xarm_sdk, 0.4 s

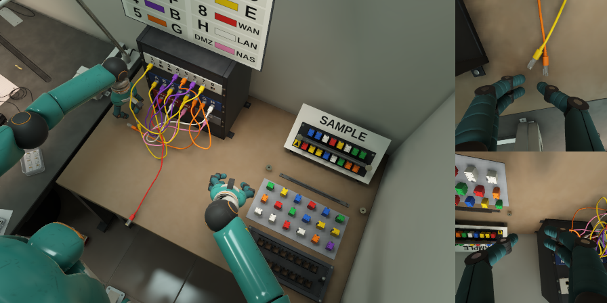R 510 -268 197, 62 15 -77, -23 97 1, 42, tips 0 -30 146, 12 29 147, -12 29 147. L 634 188 44, -1 1 -100, -97 25 1, 19, tips 0 18 145, 12 -17 147, -12 -17 147. Base. Camera 160 -395 1171, 40 17 -90, 46 -89 3
right.set_servo_cartesian([510.5, -267.9, 197.0, 179.4, 39.4, -167.0])
right.set_gripper_position(282)
right.move_thumb(0.0, -30.1, 145.5)
right.move_index(11.5, 29.1, 146.8)
right.move_middle(-11.5, 28.6, 146.7)
left.set_servo_cartesian([634.3, 187.8, 44.0, 179.4, 0.6, -104.4])
left.set_gripper_position(125)
left.move_thumb(0.0, 18.2, 145.2)
left.move_index(11.5, -17.4, 146.5)
left.move_middle(-11.5, -17.4, 146.7)
base.move(0.0, 0.0, 0.0)

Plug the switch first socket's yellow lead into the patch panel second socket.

right.set_servo_cartesian([510.4, -267.9, 196.9, 179.4, 39.4, -167.0])
right.set_gripper_position(279)
right.move_thumb(0.0, -29.9, 145.5)
right.move_index(11.5, 28.8, 146.8)
right.move_middle(-11.5, 28.9, 146.7)
left.set_servo_cartesian([633.4, 187.9, 41.2, 179.3, 0.6, -104.4])
left.set_gripper_position(127)
left.move_thumb(0.0, 17.8, 145.1)
left.move_index(11.5, -17.7, 146.7)
left.move_middle(-11.5, -17.8, 146.8)
base.move(-0.1, -0.1, 0.0)
